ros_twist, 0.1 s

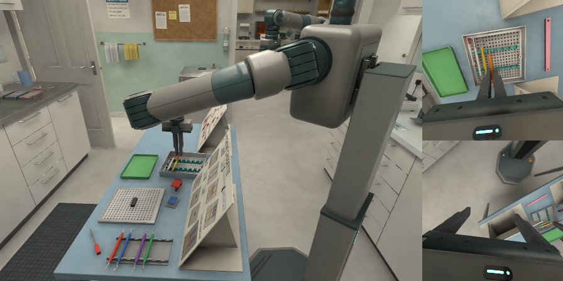R 441 -281 405, 0 0 -100, 0 100 0, 128. L 567 238 95, -1 0 -100, -81 -58 0, 8. Base. Camera -211 884 682, 59 -66 -46, -74 -67 1

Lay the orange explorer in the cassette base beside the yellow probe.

right_twist: {linear: {x: 0.000, y: -0.004, z: -0.001}, angular: {x: 0.00, y: 0.00, z: 0.00}}
right_gripper: {position: 0.128}
left_twist: {linear: {x: 0.027, y: -0.034, z: -0.109}, angular: {x: 0.01, y: -0.01, z: -0.06}}
left_gripper: {position: 0.000}
cmd_vel: {linear: {x: 0.000, y: 0.000}, angular: {z: 0.00}}
